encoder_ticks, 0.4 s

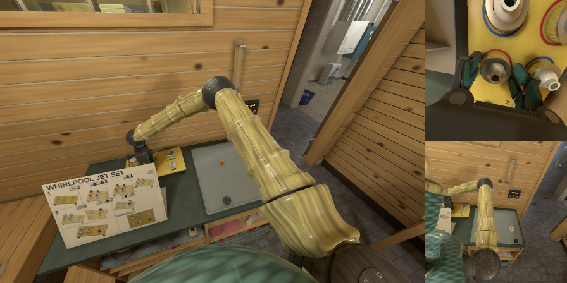R joints 106 5 51 82 -65 -57 -16, 788 120 82, 0 0 -100, 99 -17 0, 67. Torso joints 715. Base. Head -22 40. Camera 129 -32 753, 71 -28 -64, -37 -93 0
3251,2101,2629,2976,1306,1397,1861,67,715,0,0,2048,1801,2503

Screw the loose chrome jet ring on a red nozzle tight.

3216,2127,2685,2976,1245,1355,1331,67,714,0,0,2048,1803,2503
